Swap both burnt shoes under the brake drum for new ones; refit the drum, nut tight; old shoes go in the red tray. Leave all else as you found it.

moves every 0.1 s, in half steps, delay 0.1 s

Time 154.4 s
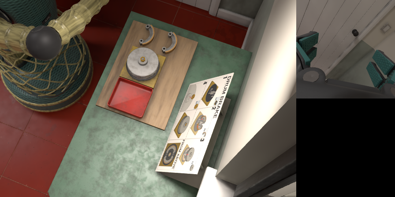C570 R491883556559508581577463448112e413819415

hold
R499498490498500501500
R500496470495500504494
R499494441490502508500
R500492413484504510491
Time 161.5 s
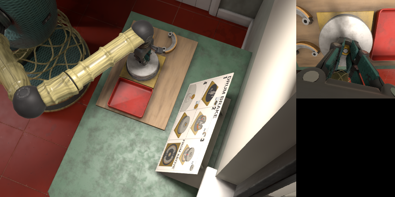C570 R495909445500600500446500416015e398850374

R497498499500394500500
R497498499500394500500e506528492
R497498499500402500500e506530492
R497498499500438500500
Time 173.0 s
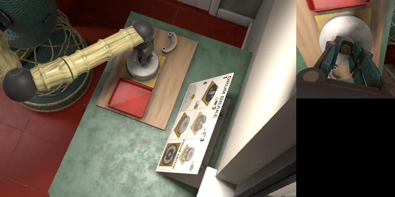C570 R495908445500600500429500570027e394831383

R500500500500606500500e493458530
R501500502500606500500
R500500500500606500500e493456536
R498498501500606500500
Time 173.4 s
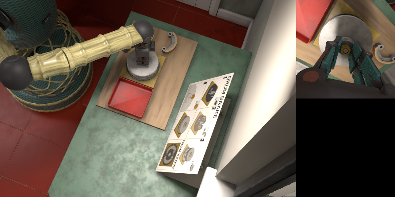C570 R495909445500600500511500599027e392822389

R500498500500608500500e494454544
R501498502500608500500
R501500502502606499500e495452553
R499498503500606500500e495454554
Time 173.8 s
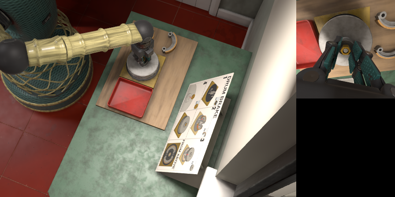C570 R495909445500600500573500568027e391811399

R499500498500606500500
R500500500500582500500
R501498502500540500500
R500498500500510500500
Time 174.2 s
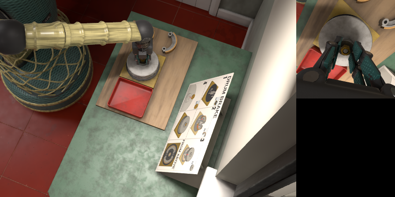C570 R495909445500600500600500499027e390802412

hold
R500500500500500500473
hold
hold
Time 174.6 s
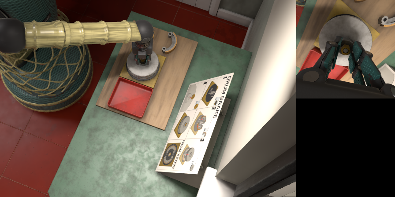C570 R495908445500600500600500497022e390801413

hold
hold
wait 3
R500500500500454500500e500524464
R500500500500410500500
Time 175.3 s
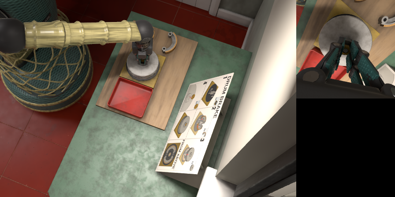C570 R495908445500600500600500501015e390801413

R500500500500394500500e502550432
R500500500500392500500
R500500500502392499500e505554439
R500500500502392499500e506554443
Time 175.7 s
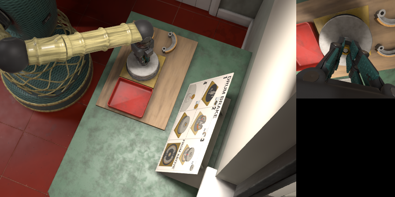C570 R495908445500600500569500572015e391810400

R500500500500392500500e508554449
R500500500500392500500
R500500500500394500500e507550459
R500500500500394500500
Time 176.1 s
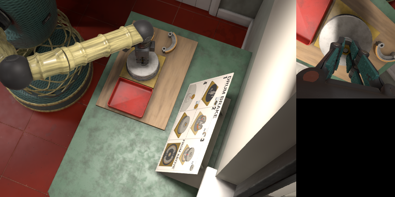C570 R495908445500600500496500600015e392821390

R500500500500392500500e507548466
R500500500500394500500
R500500500500394500500e509546471
R500500500500392500500
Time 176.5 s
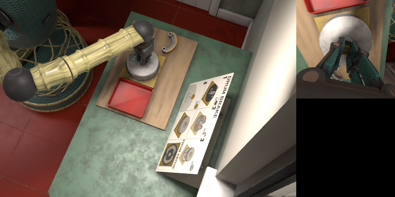C570 R495908445500600500425500567015e394831383

R500500500500392500500e509546476
R500500500500394500500
R500498500500394500500e509540482
R500498500500392500500
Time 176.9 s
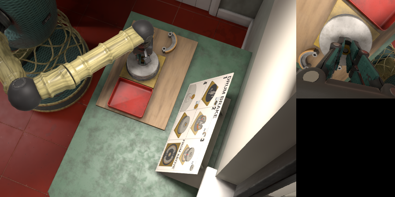C570 R495908445500600500400500492015e396840378

R500498500500392500500e507538485
R500498500500394500500
R500498500500394500500e508536487
R500498500500392500500
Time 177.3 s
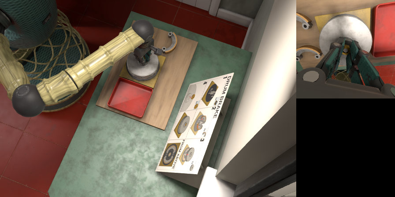C570 R495908445500600500437500423015e397848375

R500498500500392500500e507534489
R500498500500394500500
R500498500500396500500e508532491
R500498500500402500500
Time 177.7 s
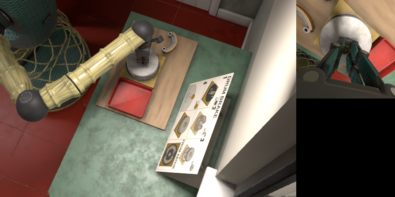C570 R495908445500600500512500401015e399855372

R500498500500436500500
hold
R500498500500496500500
hold
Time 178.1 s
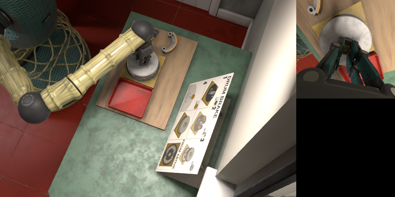C570 R495908445500600500548500412015e400859371

hold
R500500500500500500500
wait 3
R500500500500500500500
hold
hold
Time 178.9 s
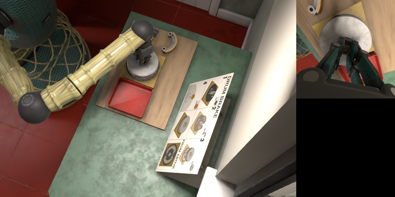C570 R495908445500600500549500413015e400859371

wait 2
R500500500500502500512
hold
R498498501500504500500
R499498503
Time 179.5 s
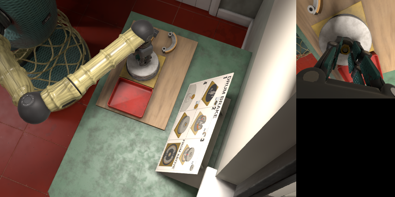C570 R495908444500600500549500413027e400859371

R501500502500524500500
R501502502500566500500e495482504
R501500502500596500500e493478504
R498498501500606500500
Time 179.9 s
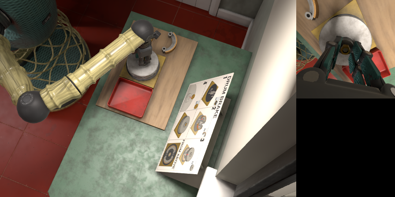C570 R495908445500600500527500404027e399856372

R500498500500608500500e492468509
R501498502500606500500
R501500502502606499500e492470509
R500500500500606500500
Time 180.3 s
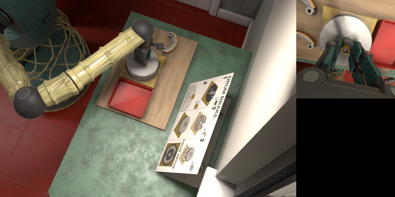C570 R495908445500600500449500414027e398849374

R500500500500608500500e492468513
R501498502500606500500
R498500501500606500500e490464514
R498498501500606500500
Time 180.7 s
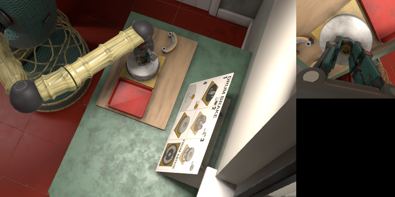C570 R495908445500600500405500468027e396842377

R500500500500606500500e491462518
R500498500500608500500
R500498500500608500500e491460522
R501498502500606500500
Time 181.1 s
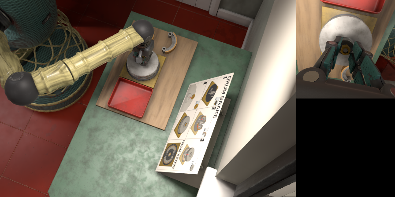C570 R495908445500600500416500554027e394833381

R500500500502606499500e492460526
R500498500500606500500
R500500500500606500500e493456534
R501500502500608500500
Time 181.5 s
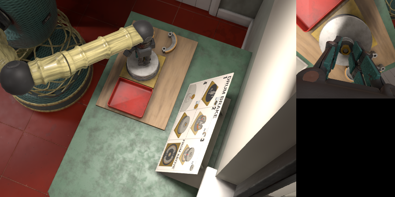C570 R495908445500600500481500598027e392824387

R499500503500606500500e493454541
R498496501500606500500
R500498500500606500500e493454549
R500500500500606500500
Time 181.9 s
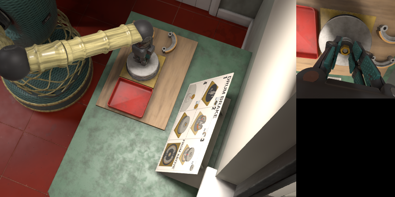C570 R495908445500600500558500582027e391813397

R501500502500606500500e497454558
R501498502500606500500
R500498500500582500500
R500498500500540500500e497484522
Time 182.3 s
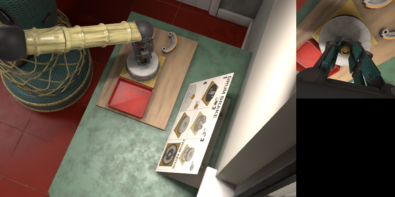C570 R495908445500600500597500525027e390803410

hold
hold
R501500502500500500473
hold
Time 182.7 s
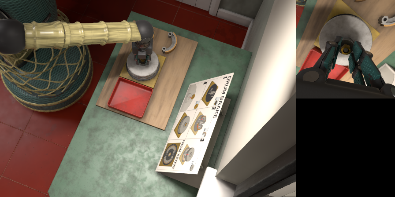C570 R495908444500600500600500497027e390801412

R500500500
hold
hold
hold
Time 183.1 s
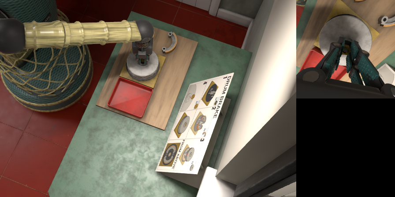C570 R495908445500600500600500497015e390801413

R498500501500454500500
R498500501500410500500e501540442
R500500500500394500500
R500500500502392499500e505552435
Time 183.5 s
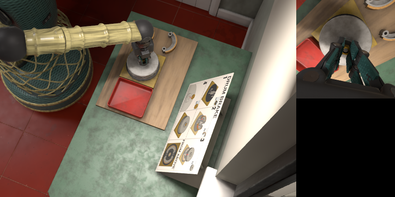C570 R495908445500600500592500539015e390805407

R501500502500392500500e506554437
R501500502500392500500
R501500502502392499500e506552449
R499500503502394499500e507554451
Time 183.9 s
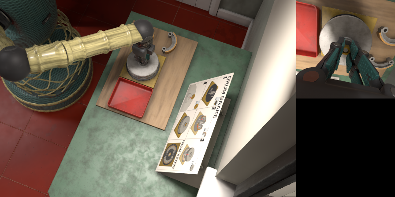C570 R495908445500600499535500594015e391815395

R498500501500394500500
R498500501500394500500e509550463
R500500500500394500500
R500500500500392500500e510550467
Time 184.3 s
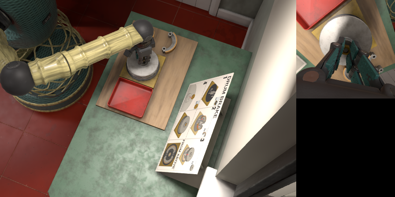C570 R495908445500600500467500594015e393826386

R501500502500392500500
R500500500500394500500e508544474
R498500501500394500500
R498498501500394500500e507542478
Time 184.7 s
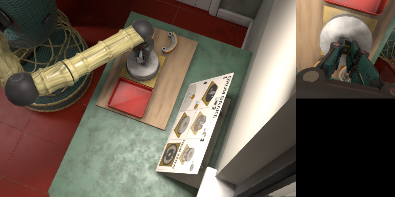C570 R495908445500600500405500532015e394835380

R498498501500394500500
R500498500500394500500e509540482
R500498500500392500500
R500498500500394500500e510538486
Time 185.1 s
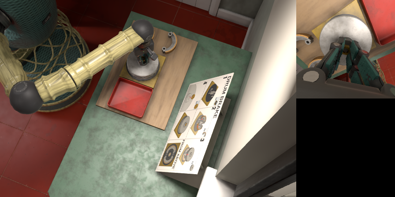C570 R495908445500600500407500463015e396844376

R498498501500394500500
R498498501500392500500e509536489
R498498501500394500500
R500498500500394500500e508532491
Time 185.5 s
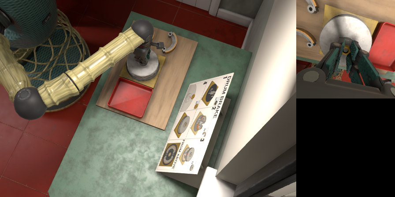C570 R495908445500600500472500404015e398852373

R500498500500396500500
R500498500500402500500e506526494
R498498501500436500500
R498498501500476500500
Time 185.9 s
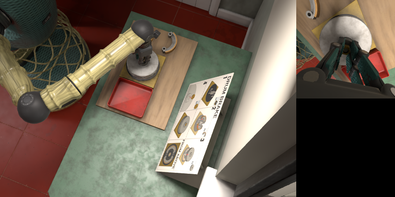C570 R495908445500600500538500408015e400858371

hold
hold
R500500500500500500500
hold
hold
hold
R500500500500500500500
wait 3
R500500500500500500512
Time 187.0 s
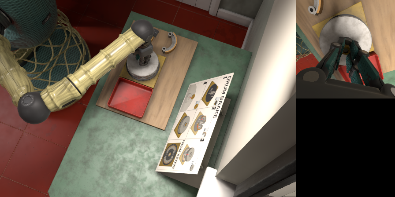C570 R495908445500600500549500413015e400859371

hold
R500498500500502500500
hold
R501498502500508500500
